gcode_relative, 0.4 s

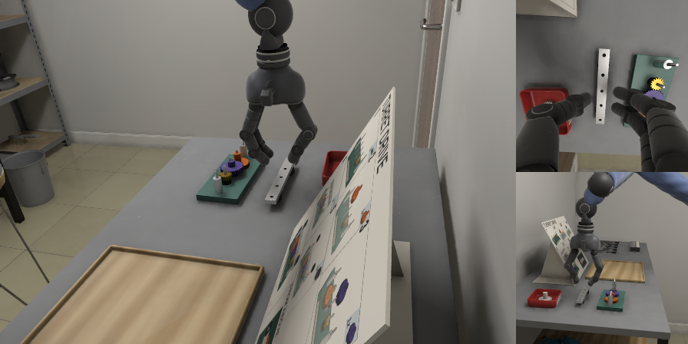R 837 -34 898, 0 -1 -100, -95 32 0, 34, tips 0 -29 176, 15 28 178, -15 28 178. Base. Camera 796 -805 1282, -1 88 -48, 100 -4 -8

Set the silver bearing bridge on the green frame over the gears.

G91 G1 X0.8 Y0.1 Z-8.1 A0.1 B0.3 C0.0 S36.0
